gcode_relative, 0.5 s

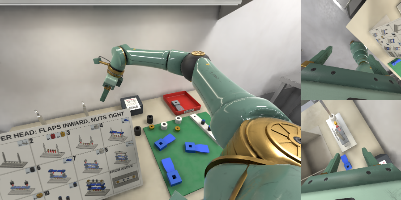R 622 -325 217, 35 35 -87, 70 -71 -1, 67. L 425 304 402, 0 0 -100, 0 -100 0, 110. Base. Head -49 35. Camera 106 -66 565, 54 -61 -58, -75 -66 0

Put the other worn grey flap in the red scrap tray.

T1 G91 G1 X32.8 Y83.0 Z18.7 A0.1 B0.0 C15.4 S64.4
